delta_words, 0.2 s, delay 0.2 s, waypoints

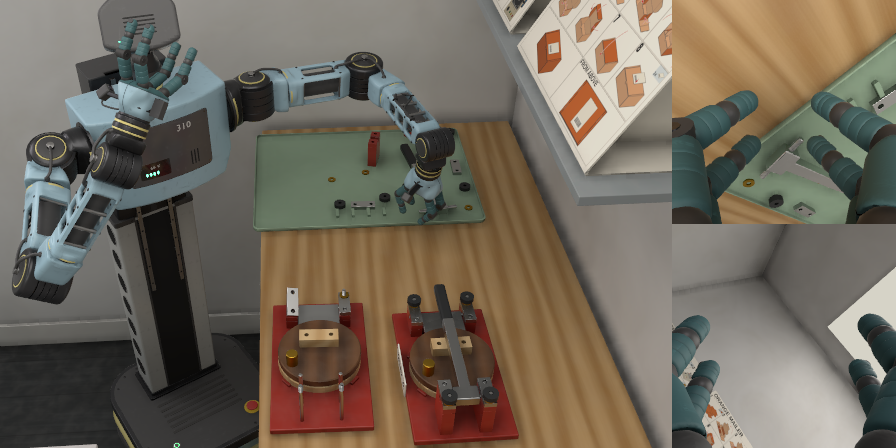R -292 602 1238, 36 -75 55, -42 -66 -63, 99, tips 19 -58 131, 19 58 131, -19 58 131, -19 -58 131. L 186 1175 1518, -11 97 21, -79 -21 57, 35, tips 18 26 131, 19 -25 131, -19 -25 131, -19 26 131. Base. Camera 1282, 0 63 78, 100 0 0

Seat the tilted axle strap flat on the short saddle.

R left 1 tipaway 0 open 1t500500500i500500500m500499500 L left 90 up 11 near 99 tipnear 2 cw 44 tipleft 14 close 1i500500500m500500500r500500500 B500500500
